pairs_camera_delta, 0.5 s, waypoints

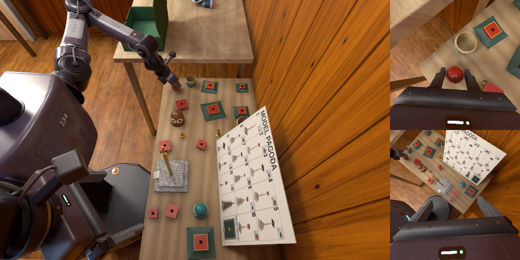R -135 123 340, 34 19 92, 67 64 -38, 110. L -102 -249 1051, 36 20 91, 67 63 -40, 47. Base. Camera 819, -1 -52 -85

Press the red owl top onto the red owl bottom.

R: position x=-1 y=+0 z=-1 | L: position x=+24 y=-22 z=-48 rotation rx=-0.5 ry=-2.1 rz=-2.5 grip=-16 | base forward=+0 left=+0 turn_left=+0.0
